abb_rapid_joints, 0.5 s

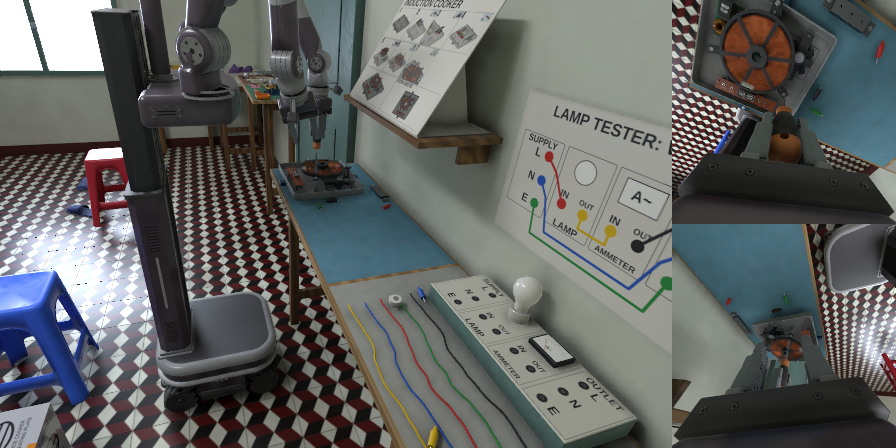R joints 31 12 29 136 96 26 152, 311 -227 269, 30 33 -90, -95 18 -25, 48. L joints -34 32 32 86 0 30 -131, 399 -36 216, -1 0 -100, 27 -96 0, 33. Torso joints 885. Base. Camera 40 -1300 603, 29 82 -49, 95 -31 5
T_ROB_R: MoveAbsJ [30.8,12.1,29.4,135.6,96.1,25.8,151.7], vmax, fine, tool0;
T_ROB_R: g_MoveTo 48.3;
T_ROB_L: MoveAbsJ [-33.5,32.4,32.1,86.1,0.2,29.7,-130.9], vmax, fine, tool0;
T_ROB_L: g_MoveTo 32.5;
Set_torso [884.6];
Set_base [0.0,0.0,0.0];

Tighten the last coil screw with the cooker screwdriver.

T_ROB_R: MoveAbsJ [30.8,12.1,29.5,135.6,96.2,25.8,151.7], vmax, fine, tool0;
T_ROB_L: MoveAbsJ [-33.6,32.1,32.3,86.3,0.0,29.7,-64.7], vmax, fine, tool0;
T_ROB_L: g_MoveTo 22.9;
Set_base [0.0,-0.1,0.0];
